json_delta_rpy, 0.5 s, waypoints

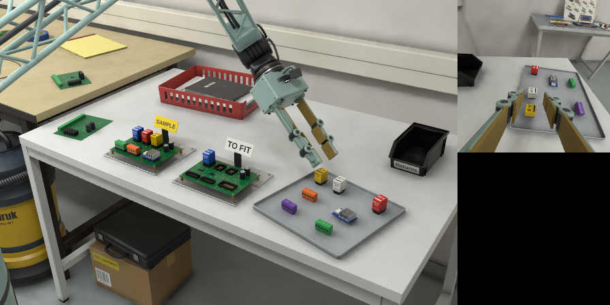R 914 -215 95, -18 -75 -64, -98 22 1, 50. Camera -171 -748 753, 70 53 -48, 60 -80 -3

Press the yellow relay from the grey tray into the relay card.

{"arm": {"position": {"x": 1.8, "y": -2.5, "z": -12.9}, "rotation": {"roll": -0.4, "pitch": -0.6, "yaw": 0.7}}}
